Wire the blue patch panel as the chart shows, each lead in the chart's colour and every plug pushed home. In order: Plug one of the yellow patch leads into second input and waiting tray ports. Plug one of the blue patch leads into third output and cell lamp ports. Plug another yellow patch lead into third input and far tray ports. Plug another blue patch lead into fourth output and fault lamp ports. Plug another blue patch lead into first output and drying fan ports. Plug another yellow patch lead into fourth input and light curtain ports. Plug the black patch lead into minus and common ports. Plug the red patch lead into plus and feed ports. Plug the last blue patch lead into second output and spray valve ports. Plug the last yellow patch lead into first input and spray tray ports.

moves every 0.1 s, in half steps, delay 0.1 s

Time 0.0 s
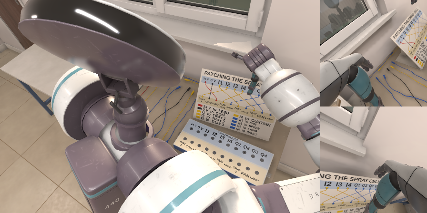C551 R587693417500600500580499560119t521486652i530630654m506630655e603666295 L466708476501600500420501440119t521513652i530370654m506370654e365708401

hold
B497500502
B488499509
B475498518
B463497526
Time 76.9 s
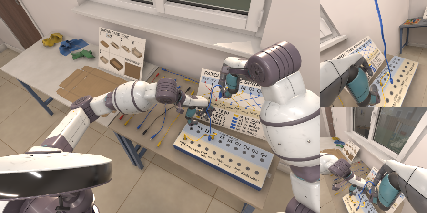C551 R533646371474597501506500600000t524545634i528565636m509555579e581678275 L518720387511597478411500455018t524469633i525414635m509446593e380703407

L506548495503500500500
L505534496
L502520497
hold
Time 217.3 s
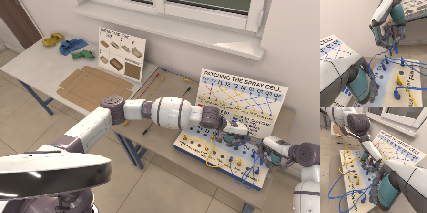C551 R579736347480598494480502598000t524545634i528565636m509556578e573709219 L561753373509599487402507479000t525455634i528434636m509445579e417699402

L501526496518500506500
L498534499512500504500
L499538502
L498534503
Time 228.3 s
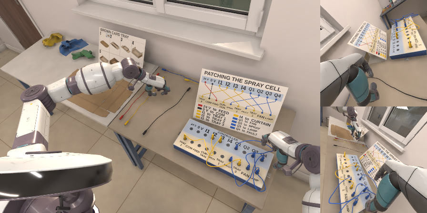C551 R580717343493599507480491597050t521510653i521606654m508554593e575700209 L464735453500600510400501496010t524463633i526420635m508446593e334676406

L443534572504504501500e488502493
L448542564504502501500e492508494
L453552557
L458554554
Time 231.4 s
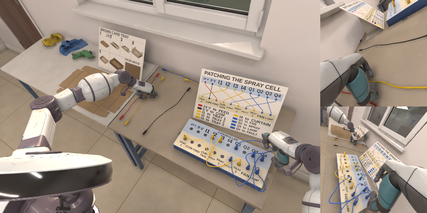C551 R580717343493599507480491598019t524530633i525586635m508554593e575700209 L443774481500599514400501498004t524460633i526423635m508446593e337690403

L497506500t500498500i500504501
Lt500498500i500504501
Lt500497500i501504501
Lt500497500i501504501
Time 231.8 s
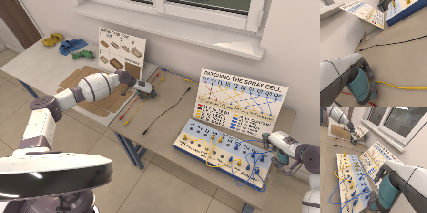C551 R580717343493599507480491598019t524530633i525586635m508554593e575700209 L443774481500599514400500498001t524458633i527427635m508446593e337690403

Lt500496500i500504501
Lt500496500i500504501
Lt500496500i500504501
Lt500496500i500504500
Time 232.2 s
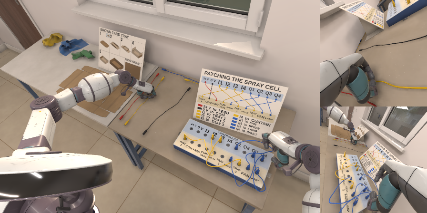C551 R580717343493599507480491597019t524530633i525586635m508554593e575700209 L443774481500599514400500498000t524453633i528433635m508446593e337690403

Lt500496500i501504500
L497502500t500496500i501504500
L497494500t500495500
L500482497t500498498i500501499
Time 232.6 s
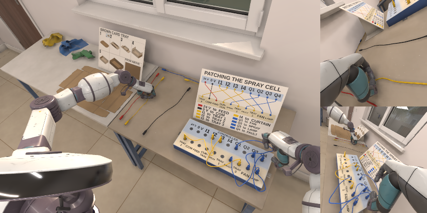C551 R580717343493599507480491597019t524530633i525586635m508554593e575700209 L443773481500599514400500498000t525451635i528435636m508446593e337690403

L504466495t500495497i500504498m500500498e492478504
L507446490i501505497m500501496
L509434487t500496498i501504498
R496502502 L513420482m500500496
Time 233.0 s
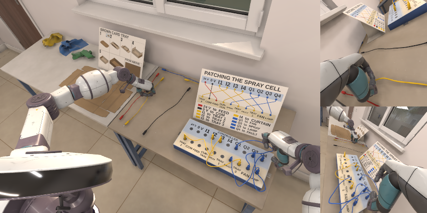C551 R580717343493599507480491598019t524530633i525586635m508554593e575700209 L444763479500599514400500498000t525451634i528435636m508446589e334685403

R490502507 L516410477m500500497
R481504513499502502500 L519402474m500499497e485458504
R471506519498506503500 L519398474e488458503
R458508527498506503500 L522396474i500504498e492462504
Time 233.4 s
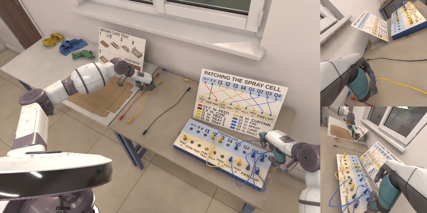C551 R577717345492599507481492598019t524530633i525586635m508554593e575701211 L447745474500599515400500498000t525451634i528435636m508446586e331679404

R449510532496506505500 L520396473t500495497m500500498e496466505
R439514540497508508500 L520398473e496464505
R434512546497510508500 L523396472e502466507
R429516547495510506500 L525404466i501505497m500500498e507472508
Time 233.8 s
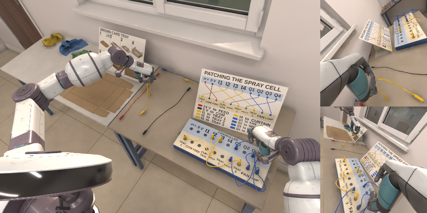C551 R564720354487599504488494599019t524530633i525586635m508554593e574708220 L452720467500599514400500498000t524451634i528435636m508446584e329669405

R429514547496510505500 L529410464496500499500t500496498i501503498m500500499e505468506
R430516545498510506500 L533422455494498498500m500500501e511474508
R430514545497510508500 L539432447494496498500e516480509
R430514545497510508500 L548444438493494500500e522484511
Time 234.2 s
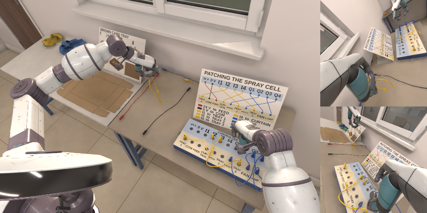C551 R550723363483599503495496600019t524530633i525586635m508554593e573713229 L458704459500599512400501497000t524450634i528435636m508446584e330665406

R429514547497508508500 L552456432490494500500i500504498e528486513
R434512543498508506500 L558466424487494498500t500495498e528488513
R443512538496508505500 L560474418487494498500m500500499
R452510529498508503500 L561478416487492498500t501495497i501505497m500500498
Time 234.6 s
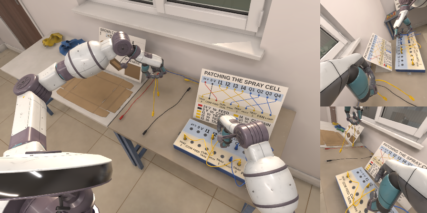C551 R535726372478598501501499600019t524530633i525586635m508554593e569719242 L469695443501600504400501492000t524450635i528434636m508446584e336661408

R462506525499506504500 L563476417487492498500t501494497m500499497
R473506517 L561476416487492498500i501506497m500499497e539492514
R482504511499502502500 L562476414487492498500m500499497e544490515
R491502506 L564476416488492496500e547492514
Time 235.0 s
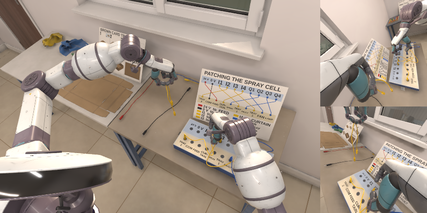C551 R528727377476597501505500600019t524530633i525586635m508554593e566723250 L482690425501600495401501486000t524450635i528435636m508444581e344660412

L564478416486492495500e552494513
L561476416485492497500e551492512
L560478418487492498500m500500499e553492512
L557480422490494497500e559492511
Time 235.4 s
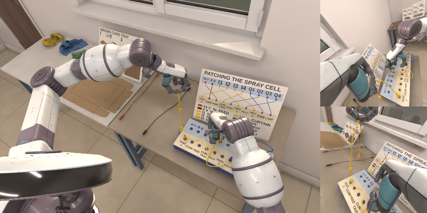C551 R527728378476597501505501600019t524530633i525586635m508554593e565723251 L497685403504599484402501479000t524450635i528435636m508444579e358658415

L551482431490494497500e556494508
L541484443490494497500e545494506
L533486455492496497500
R500500500 L521492468494498498500
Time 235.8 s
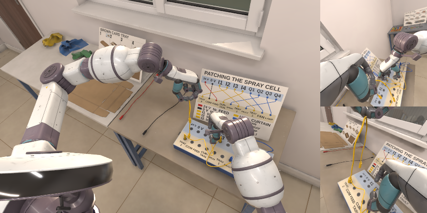C551 R527728378476597501505501600019t524530633i525586635m508554593e566724251 L506681391506598479403500475000t524450635i528435636m508444579e366657416

L515494479t500495497i501504497m500500501
Lt500496497i501503498m500501503
L502500497m500501504
Lm500501504
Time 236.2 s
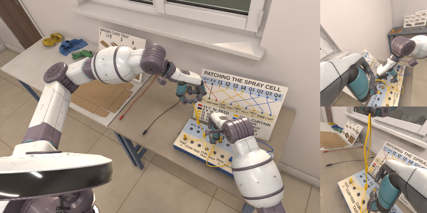C551 R527728378476597501505500600019t524530633i525586635m508554593e566724251 L509680387506597477403500475000t524450634i528435636m508445581e370656417

Lm500500503
Lt500496498
hold
Lm500500501
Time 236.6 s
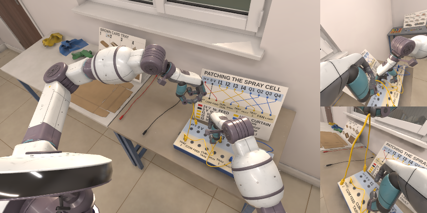C551 R527728378476597501505500600019t524530633i525586635m508554593e566724251 L509681387506597477403500475000t524450634i528435636m508445584e370657417

hold
hold
hold
hold
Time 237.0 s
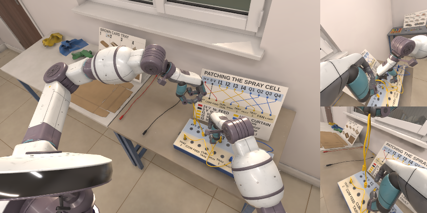C551 R527728378476597501505500600019t524530633i525586635m508554593e566724251 L509681387506597477403500475000t524450634i528435636m508445585e370657417

hold
hold
hold
hold
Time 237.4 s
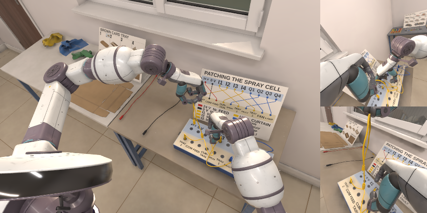C551 R527728378476597501505500600019t524530633i525586635m508554593e566724251 L509681387506597477403500475000t524450634i528435636m508445585e370657417

hold
hold
hold
hold
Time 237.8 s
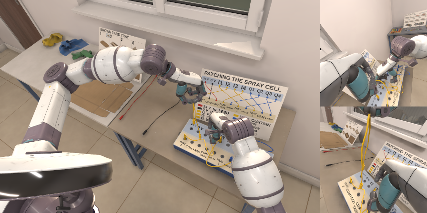C551 R527728378476597501505500600019t524530633i525586635m508554593e566724251 L509681387506597477403500475000t524450634i528435636m508445585e370657417

hold
hold
hold
hold
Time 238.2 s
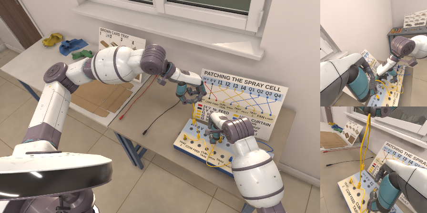C551 R527728378476597501505500600019t524530633i525586635m508554593e565724251 L509681387506597477403500475000t524450634i528435636m508445585e370657417

hold
hold
hold
hold
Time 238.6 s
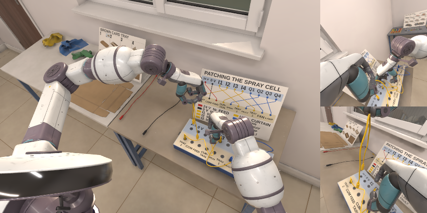C551 R527728378476597501505500600019t524530633i525586635m508554593e565724251 L509681387506597477403500475000t524450634i528435636m508445585e370657417

hold
hold
hold
hold
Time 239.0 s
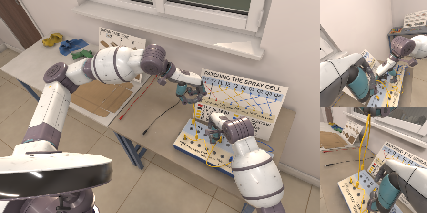C551 R527728378476597501505500600019t524530633i525586635m508554593e565724251 L509681387506597477403500475000t524450634i528435636m508445585e370657417

hold
hold
hold
hold
R494504501
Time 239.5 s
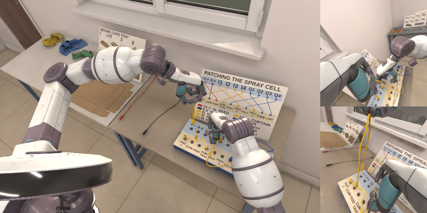C551 R527728378476597501505500600019t524530633i525586635m508554593e565724251 L509681387506597477403500475000t524450634i528435636m508445585e370657417

R487508501502500501500
R479512502500500503500
R472512502
R467510501
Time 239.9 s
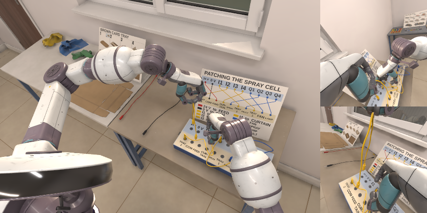C551 R524729378474597501506500600019t524530633i525586635m508554593e564726251 L509681387506597477403500475000t524450634i528435636m508445585e370657417

R469506502500500503500
R474504501
R483502500500500500500
R492500501
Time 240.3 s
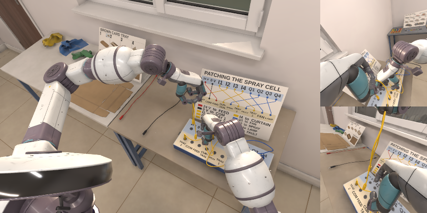C551 R518731378473596501506500600019t524530633i525586635m508554593e562728252 L509681387506597477403500475000t524450634i528435636m508445585e370657417

hold
hold
hold
R494500501t500503500i500497500
R487502501t500505500i500495500
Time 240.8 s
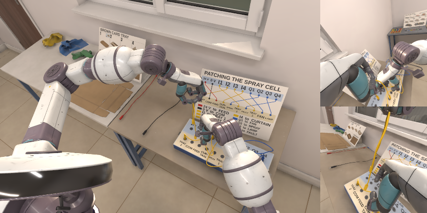C551 R517731379474596501506500600019t524530633i525586635m508554593e562728253 L509681387506597477403500475000t524450634i528435636m508445585e370657417

R477502501
R472502502500500503500t500503500i501495500
R473500503i501495500
R482500501t500502500i501495500
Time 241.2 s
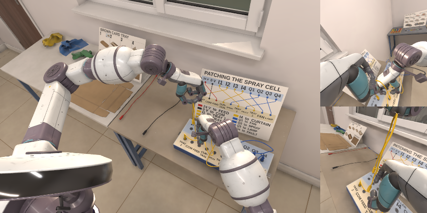C551 R513731379473596501506500600012t524535633i526580635m508554593e561729254 L509681387506597477403500475000t524450634i528435636m508445585e370657417

R492500501t500502500i500495500
Rt500503500i500495500
Rt500503500i500495500
Rt500504500i501495500
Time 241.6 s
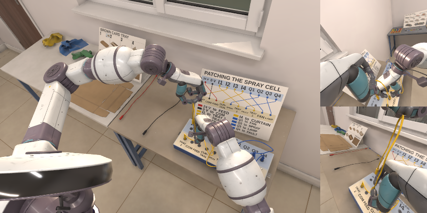C551 R510731379472596501506500600005t524538633i527573635m508554593e560730256 L509681387506597477403500475000t524450634i528435636m508445585e370657417

Rt500504500i501495500
Rt500504500i501495500
Rt500505500i500495500
Rt500505500i500496500
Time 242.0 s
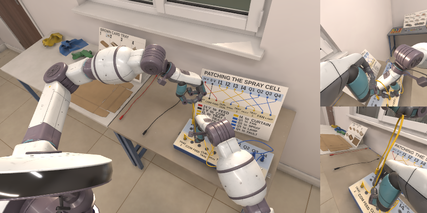C551 R510731379472596501506500600000t524543634i528567635m508554593e560730256 L509681387506597477403500475000t524450634i528435636m508445585e370657417

Rt500500499i501495499
Rt500502499i500497499
Rt501505497i501496497m500500497
Rm500499496
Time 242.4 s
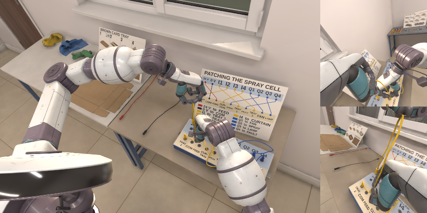C551 R510731379472596501506500600000t524543634i528564636m508554593e560730256 L509681387506597477403500475000t524450634i528435636m508445585e370657417

R501498498m500500496 L499498502
R506492495t500506498i500496498m500500496 L494498505
R514480491m500500496 L485496507
R526464484i501495498m500500496 L473494513
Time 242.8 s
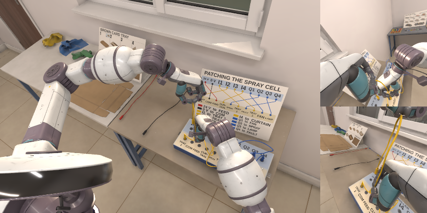C551 R511730378472596501506500600000t524544634i528565636m509554587e561729255 L508680388506597477403500475000t524450634i528435636m508445585e369657417

R535446479 L464490518500498500500
R537428480m500500496 L455486521
R532416486 L452484522499496502500e449488492
R524406495m500500496 L460476521500490500500
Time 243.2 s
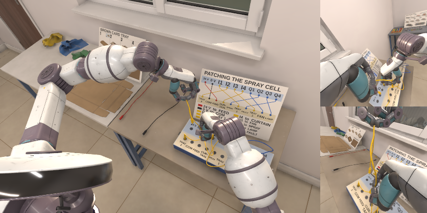C551 R519717374472596502506500600000t524544634i528565636m509554583e567721254 L500678392507597477404501474000t524450634i528435636m508445585e359656415

R516400502 L472468514500484500500
R508398506m500501498 L485468507499480502500
R509394509 L496468502499478502500
R509394509 L501474498502482501500
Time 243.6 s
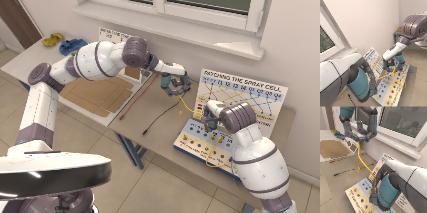C551 R521698374473596502506500600000t524544634i528565636m509555579e570714261 L495672395509597477407500464000t524450634i528435636m508445585e355653415

R507396508 L501484498502488501500
R504396508 L501492498
R500396510 L500496500
R495396511e510428557
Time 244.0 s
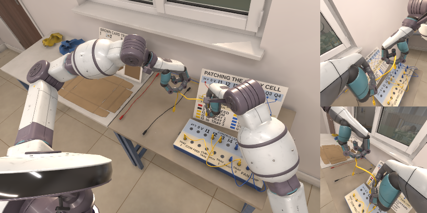C551 R523676376472596502506500600000t524544634i528565636m509555579e573701273 L495668394511597478411500455000t524450634i528435636m508445585e356650415

R489400512e519406541
R487410511e516412532
R489422509e506432529
R491444506e505446516
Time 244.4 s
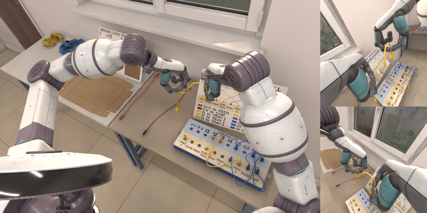C551 R521654378473596501506501600000t524544634i528565636m509555579e576684283 L495668395511597478411500455000t524450634i528435636m508445585e356650415

R494464505e511452498
R498484503e510470493
hold
hold
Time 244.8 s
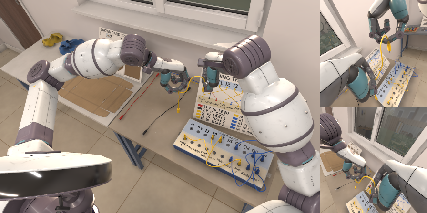C551 R519646379473596501506501600000t524544634i528565636m509555579e578674284 L495668394511597478411500455000t524450634i528435636m508445585e356650415

hold
hold
hold
hold
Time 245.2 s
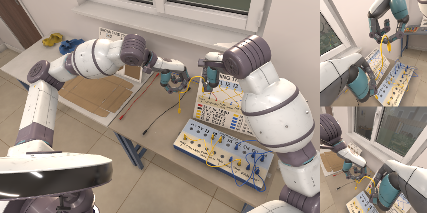C551 R519646379472596501506500600000t524544634i528565636m509555579e578674284 L495668395511597478411500455000t524450634i528435636m508445585e356650415

hold
hold
L500502500t500503498i499497499m500500503
Lt500513501i498486500m500500506
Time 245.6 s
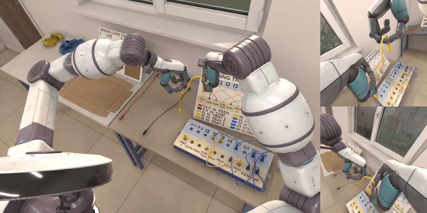C551 R520646379472596501506500600000t524544634i528565636m509555579e578674284 L495668395511597478411500455000t524450634i528435636m508445585e356650415

Lt500519500i498481500m500500506
Li498484500m500501504
Lm500500503
Lt500503499
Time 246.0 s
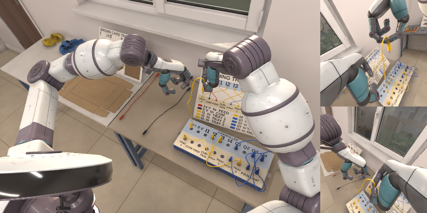C551 R520646379472596501506500600000t524544634i528565636m509555579e578674284 L495669395511597478411500455017t524468634i526416635m508446592e356650415

hold
hold
hold
L500502500
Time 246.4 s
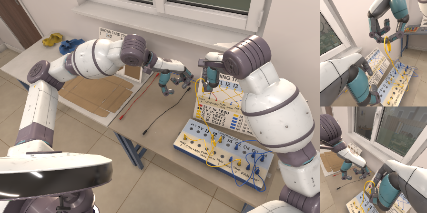C551 R520646379472596501506500600000t524544634i528565636m509555579e578674284 L495669395511597478411500455019t524470633i525414635m508445593e356650415

L500506500
L502512501
L503524502e496506499
L506540505e496512499
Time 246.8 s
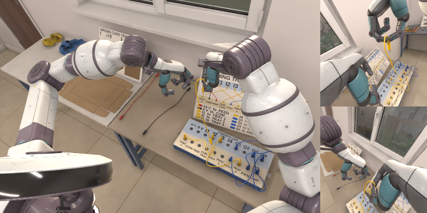C551 R520646379472596501506500600000t524544634i528565636m509555579e578674284 L495670395511597478411500455019t524470633i525414635m508445593e356651415

L511560508e497528500
L514580508e504538501
L517588510e500540500
L517590510e503540500
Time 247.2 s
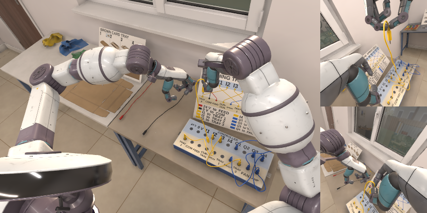C551 R519646379472596501506500600000t524544634i528565636m509555579e578674284 L498684396510597478411500455019t524470633i525414635m508445593e357658415

L515590506e501542498
L514588501e504542498
L515580496e507538498
L513580492e507540498
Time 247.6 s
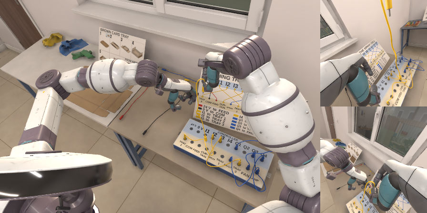C551 R519646379472596501506500600000t524544634i528565636m509555579e578674284 L501703397511597478411500455019t524470633i525414635m508445593e358667414

L513578492e510536497
L513576492
L513568492
L509556494
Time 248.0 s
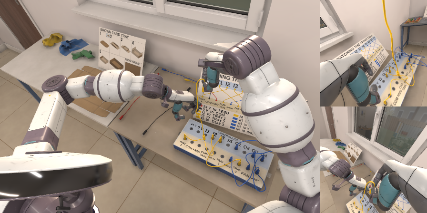C551 R520646379472596501506500600000t524544634i528565636m509555579e578674284 L504720395510597478411499455019t524470633i525414635m508445593e360675414

L506540495
L504524495
L502512497
hold
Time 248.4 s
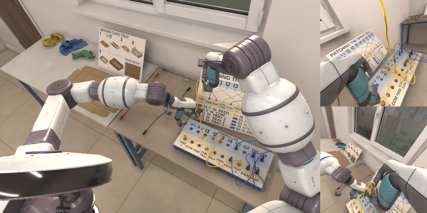C551 R520646379472596501506500600000t524544634i528565636m509555579e578674284 L505727395511597478411500455019t524470633i525414635m508445593e361678413

hold
hold
hold
hold
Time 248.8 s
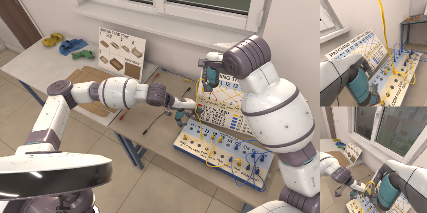C551 R520646379472596501506500600000t524544634i528565636m509555579e578674284 L506728395511597478411500455019t524470633i525414635m508445593e361678413

hold
hold
hold
hold
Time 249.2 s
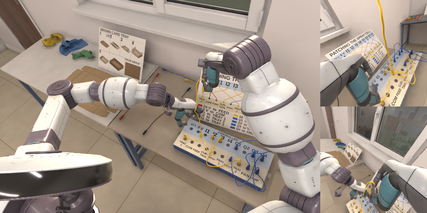C551 R520646379472596501506500600000t524544634i528565636m509555579e578674284 L506728395511597478411500455019t524470633i525414635m508445593e361678413

hold
hold
hold
hold
